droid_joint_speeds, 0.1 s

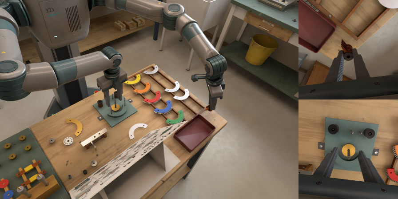R joints 93 17 -99 108 -91 82 -88, 524 -1 65, 0 0 -100, 2 100 0, 56. L joints 92 25 -103 45 -95 77 -108, 849 362 76, 17 20 -96, -76 65 0, 23. Torso joints 648. Base. Camera 1067 -339 821, -44 48 -76, 66 75 9

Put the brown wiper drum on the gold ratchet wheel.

[0.25, 0.30, 0.14, 0.16, 0.23, 0.18, 0.48, 0.56, 0.20, 0.29, -0.01, 1.15, -0.08, 0.08, 0.41, 0.88, 0.000, 0.000, 0.000, 0.00]
